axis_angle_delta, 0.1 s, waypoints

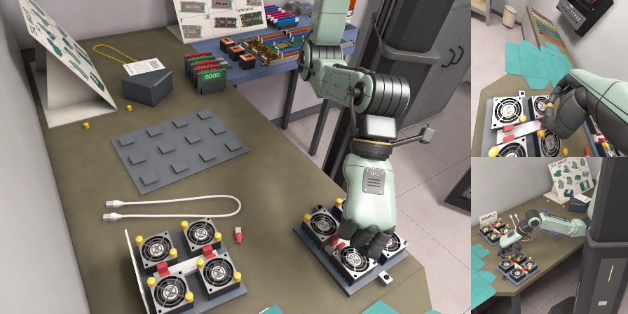R -26 496 83, 0 0 -100, -4 100 0, 1, tips 22 41 128, 25 68 131, 8 54 76, -13 52 67. Base. Camera 166 867 594, 9 -72 -69, -98 -18 5

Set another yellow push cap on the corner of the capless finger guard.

position: -2.9 1.5 -0.8; rotation: 0.30 0.51 0.80 0.7; gripper: 0.0; thumb: 0.1 0.3 -0.1; index: 0.0 -0.3 -0.2; middle: 0.0 -0.1 0.1; ring: 0.0 -0.1 0.0
base: 0.0 0.0 0.0
